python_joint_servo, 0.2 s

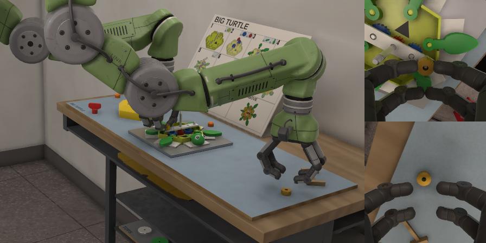R joints 21 2 39 64 131 134 -10, 500 -362 36, 0 0 -100, -49 87 0, 27, tips 18 -21 130, 18 21 131, -18 22 131, -18 -21 131. L joints -27 -22 66 60 133 130 -171, 422 20 42, 0 0 -100, -88 -47 0, 15, tips 19 16 131, 18 -16 131, -18 -8 128, -18 8 128. Torso joints 724. Base. Camera -344 -1142 522, 55 77 -31, 82 -57 5
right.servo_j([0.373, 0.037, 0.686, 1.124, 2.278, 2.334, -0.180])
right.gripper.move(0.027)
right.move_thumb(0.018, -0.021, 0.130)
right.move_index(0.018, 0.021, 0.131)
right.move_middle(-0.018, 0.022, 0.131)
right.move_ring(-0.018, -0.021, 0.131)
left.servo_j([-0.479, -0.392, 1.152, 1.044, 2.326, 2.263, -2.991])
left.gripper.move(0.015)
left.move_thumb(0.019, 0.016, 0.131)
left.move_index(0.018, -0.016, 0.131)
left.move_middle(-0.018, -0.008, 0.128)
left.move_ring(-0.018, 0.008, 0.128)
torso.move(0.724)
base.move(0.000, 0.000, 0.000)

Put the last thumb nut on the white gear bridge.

right.move_middle(-0.018, 0.022, 0.130)
right.move_ring(-0.018, -0.021, 0.130)
left.servo_j([-0.480, -0.388, 1.148, 1.045, 2.324, 2.265, -2.973])
left.gripper.move(0.001)
left.move_thumb(0.019, 0.015, 0.131)
left.move_index(0.018, -0.015, 0.131)
left.move_middle(-0.018, -0.009, 0.128)
left.move_ring(-0.018, 0.008, 0.127)
